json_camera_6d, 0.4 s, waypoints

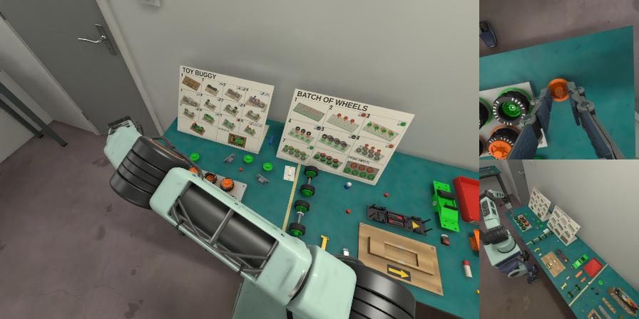R -335 75 828, 0 57 82, -96 -23 16, 27. Base. Camera 767, 0 -57 -82
{"arm": {"position": [-0.335, 0.075, 0.828], "rotation": [-0.281, 0.785, -0.552, -0.960, -0.233, 0.158], "gripper": 0.027}, "base": [0.000, 0.000, 0.000]}

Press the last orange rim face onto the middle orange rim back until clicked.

{"arm": {"position": [-0.335, 0.076, 0.829], "rotation": [-0.282, 0.785, -0.552, -0.960, -0.234, 0.157], "gripper": 0.007}, "base": [0.000, 0.000, 0.000]}
